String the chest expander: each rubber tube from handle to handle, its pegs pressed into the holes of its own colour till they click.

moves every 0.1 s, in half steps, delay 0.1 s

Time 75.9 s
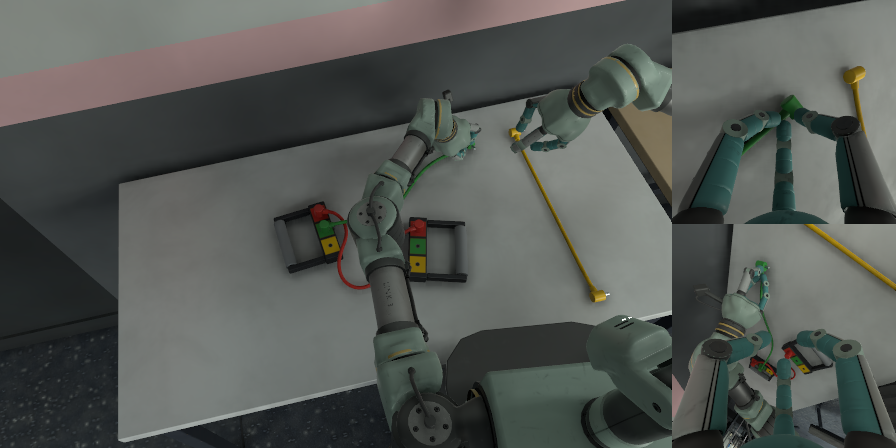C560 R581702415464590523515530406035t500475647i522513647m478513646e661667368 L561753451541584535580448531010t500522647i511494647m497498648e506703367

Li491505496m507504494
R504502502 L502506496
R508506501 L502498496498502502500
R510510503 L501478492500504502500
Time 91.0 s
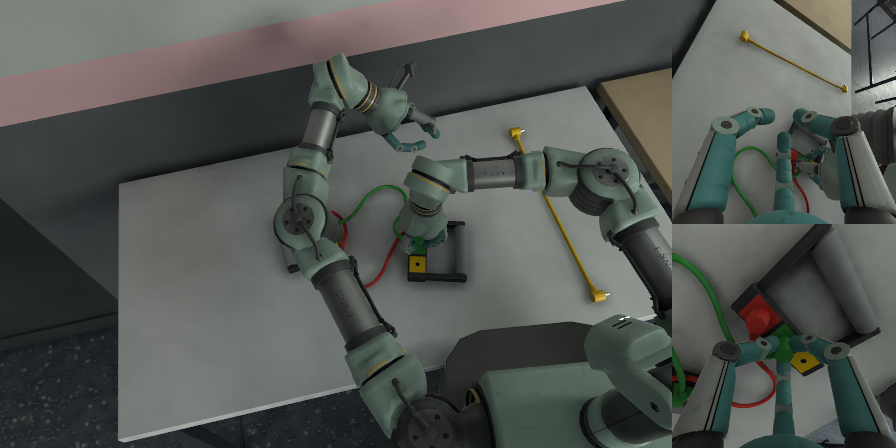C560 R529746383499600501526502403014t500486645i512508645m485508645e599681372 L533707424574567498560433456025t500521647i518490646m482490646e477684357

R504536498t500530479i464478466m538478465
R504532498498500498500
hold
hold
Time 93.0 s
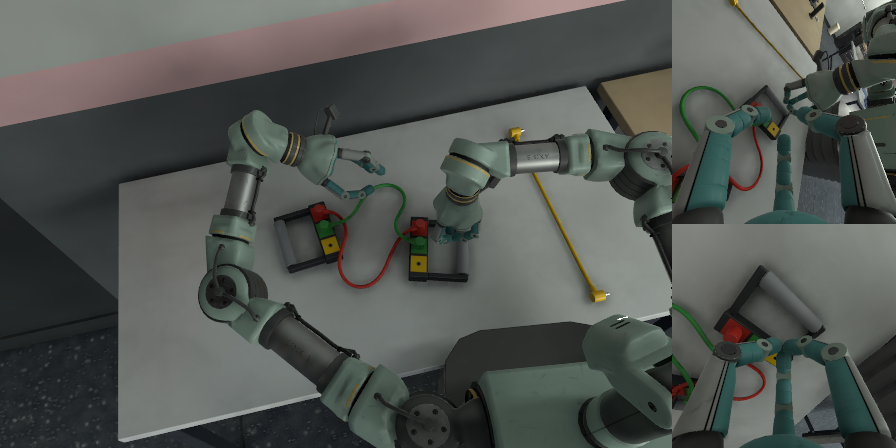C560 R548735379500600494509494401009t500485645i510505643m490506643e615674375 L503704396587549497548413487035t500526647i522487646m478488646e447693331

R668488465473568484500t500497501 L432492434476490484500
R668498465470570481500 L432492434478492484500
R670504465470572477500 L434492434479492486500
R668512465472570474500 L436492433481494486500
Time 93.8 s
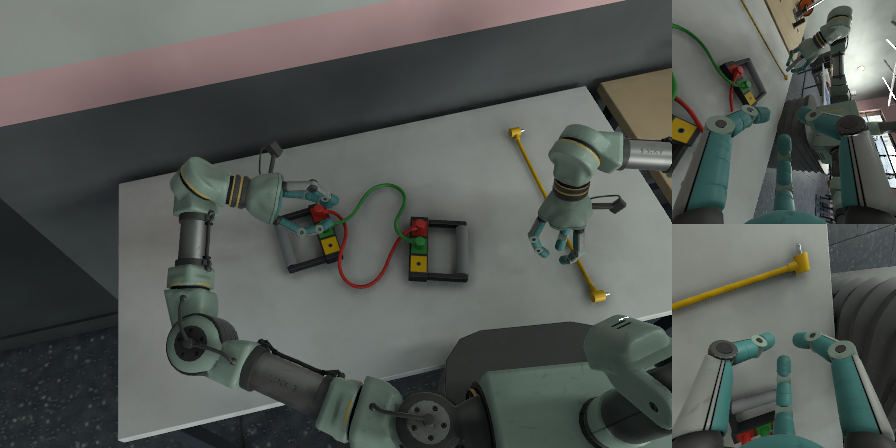C560 R599736369506594465439476424025t500480647i518510647m482510647e661680371 L482702377594533495533406511035t500526647i522487646m478488646e436696311

R612550474486532481500 L456494456492498495500
R575540481491520489500 L469494469494498497500
hold
hold
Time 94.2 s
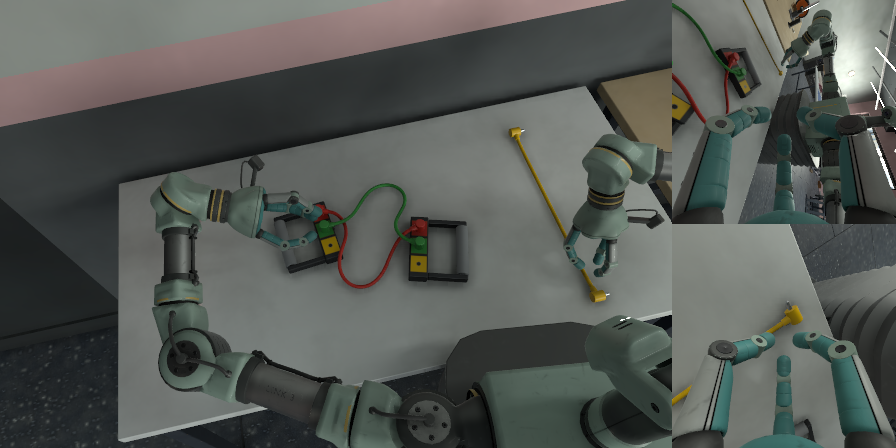C560 R615743365507590457425477438025t500480647i518510647m482510647e676684364 L476701371595530495530406516035t500526647i522487646m478488646e433696305

R506502497500502498500
hold
hold
hold
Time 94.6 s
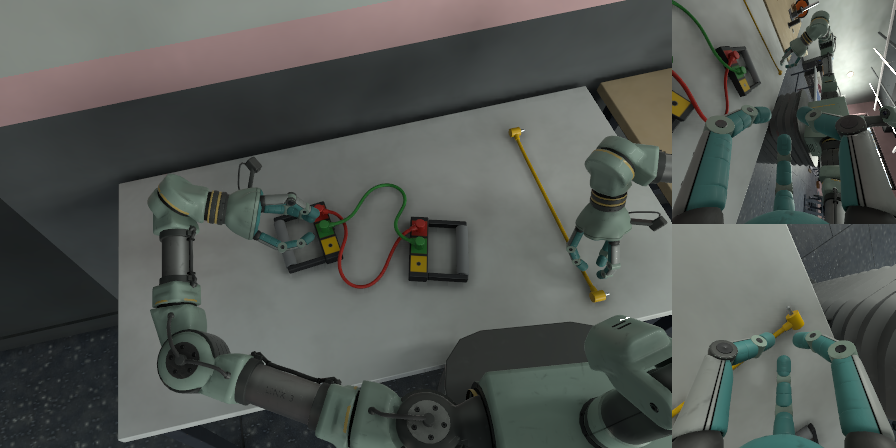C560 R617743365508590457424477439025t500480647i518510647m482510647e677685363 L475701370595529495530406517035t500526647i522487646m478488646e433696305

hold
hold
L504496498
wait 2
R500522498500494502500
R500546498502490502500
R500560498
R500556498t500501500i499500500
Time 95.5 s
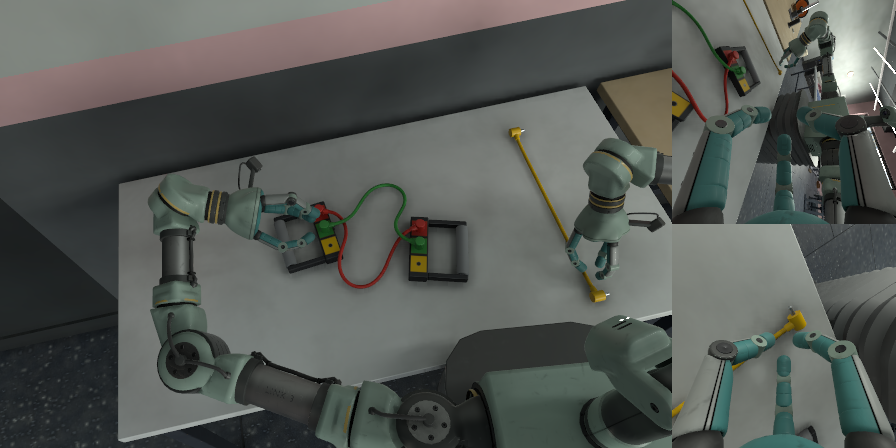C560 R616746365508590457426477437025t500480647i518510647m482510647e677686364 L475701370595530495530406516035t500526647i522487646m478488646e433696305

R502542500t500504498i495497498m505498498
R502528498500498500500t500504500i497498500m503499500
R502516498t500504500i496498500m504498500
Rt500503501i497499501
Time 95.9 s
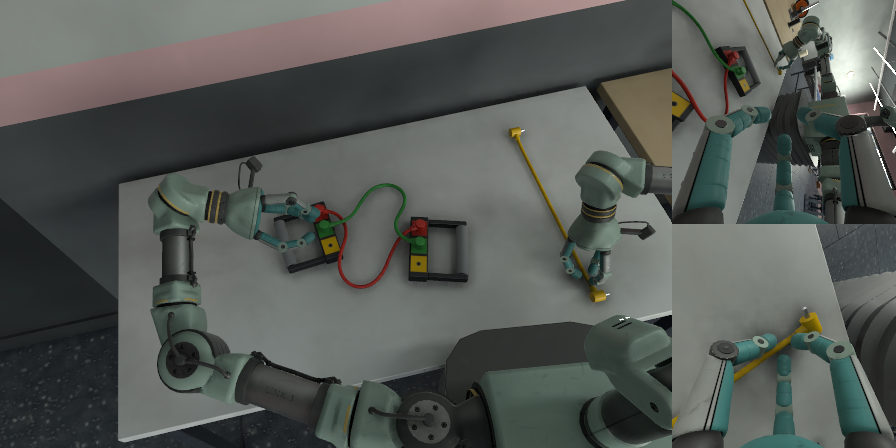C560 R616754365509590458427477435018t500483646i515508646m485509646e676690364 L475701370595530495530406516035t500526647i522487646m478488646e433696305

Rt500503501i496498500m503498500
Rt500502501i495498500m503498501
Rt500503501i495497500m503498501
Rt500503501i495497500m503497501
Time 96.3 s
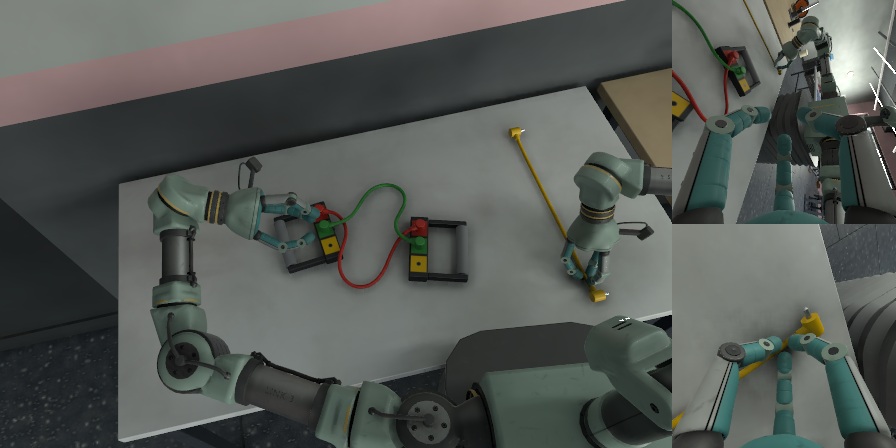C560 R616754365510590458428477435009t500489645i512507647m489508646e676691365 L475701370595529495530406516035t500526647i522487646m478488646e433696305

Rt500503501i494496499m503497500
Rt500504501i493496499m504496500
Rt500499500i492495498m501498499
Rt500499500i492495498
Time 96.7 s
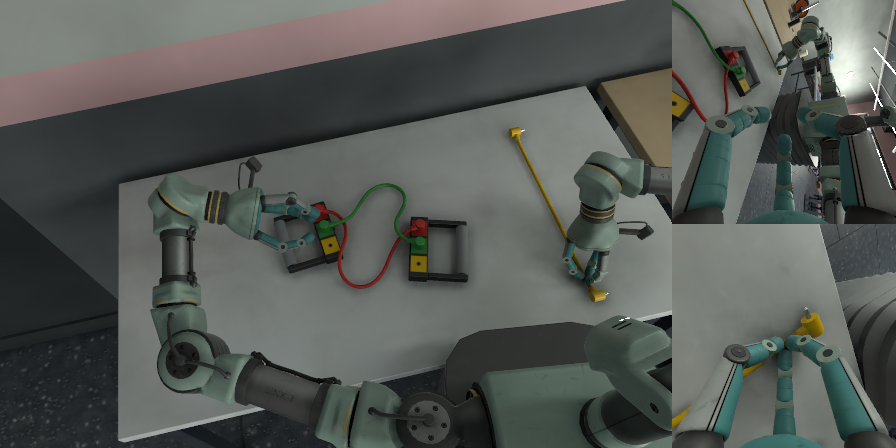C560 R616754365510590458428477435005t500491647i510506649m491507648e676690365 L475701370595529495530406516035t500526647i522487646m478488646e433696305

Rt500505498i492495495m505495497
Rt500509497i488493493m510493495
Rt500512495i484491489m514491492
L506498499
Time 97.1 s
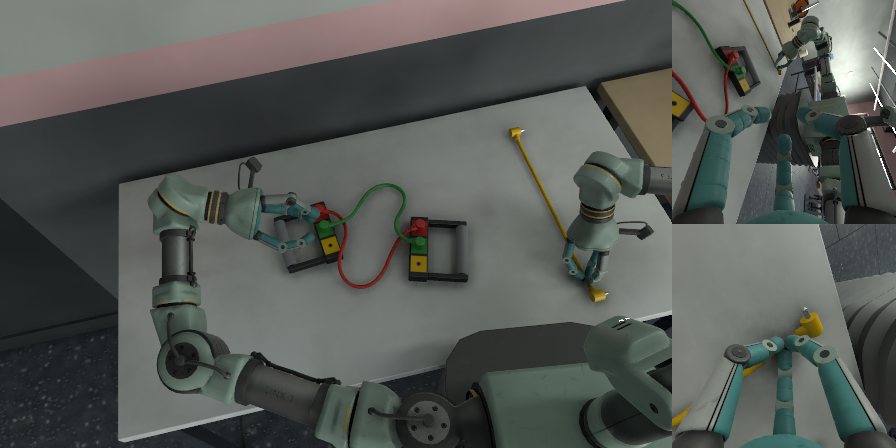C560 R616754365510590458428477435004t500492647i509505649m491507647e675691365 L475701370595529495530406516035t500526647i522487646m478488646e433696305

R504500496 L524502500
R502492498 L548508502
R498472498500502500500i484491490 L572514502
R488450503498504502500 L589518502
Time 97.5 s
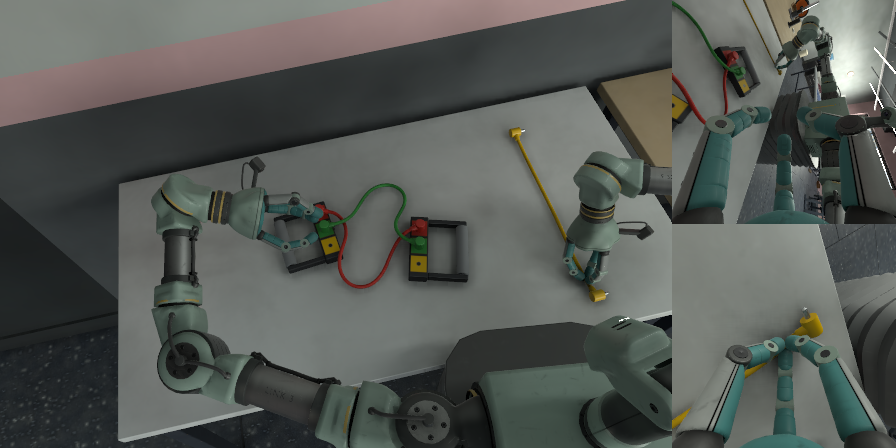C560 R616754365510590458428477435002t500492647i508504648m491507647e675691365 L477701370595530495530406516035t500526647i522487646m478488646e433696305

R463422511496508504500t500508496i490494494m511491493 L599520503
R436404522491514507500t500506497i494496496m508493495 L605522503
R404396533487522509500t500505497i495497497m507494496 L607522505
R383398542481528512500 L609524504
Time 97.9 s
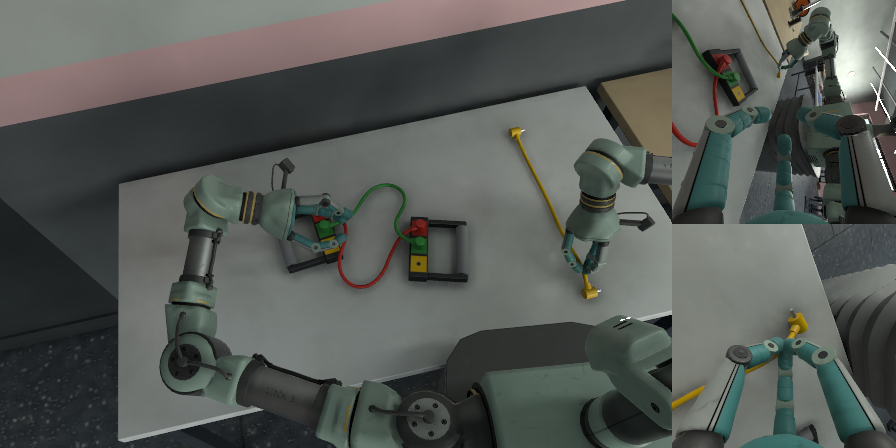C560 R612745366507589456426475438000t500492647i504503646m491507648e673686366 L492705371595530495530406516035t500526647i522487646m478488646e433699304

R368406548477534514500 L609524504502500502500
R358414549473536516500t500506497 L609524504
R354422549471536517500 L611522504e515514537
R352430549471534515500t500508497i494496496m509493495 L609522504
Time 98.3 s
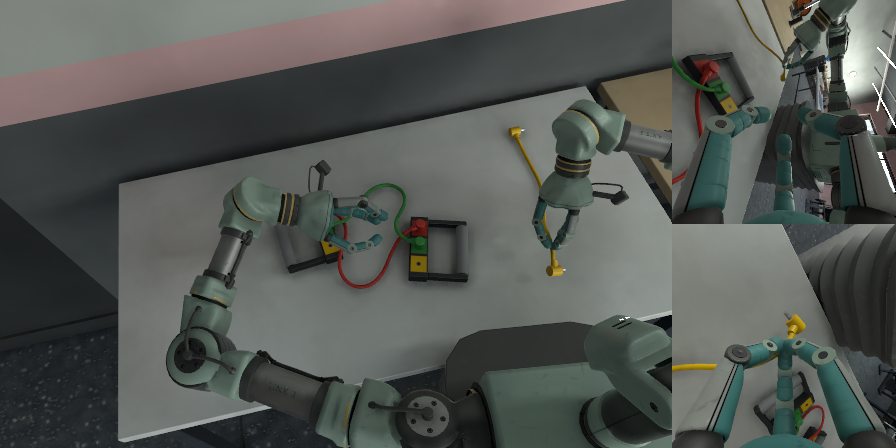C560 R592730373493584446419464454001t500491647i504503646m491507648e658682372 L508709372595530495531406516035t500526647i522487646m478488646e435702308

R358438549475532512500t500508496i493495495m510493494 L603522503
R366446546479526512500t500509495i492494494m511492493 L597520501
R383460538483520510500t500510495i491494494m512491493 L586520500
R402472531487516507500t500511495i490494494m513491492 L576516499
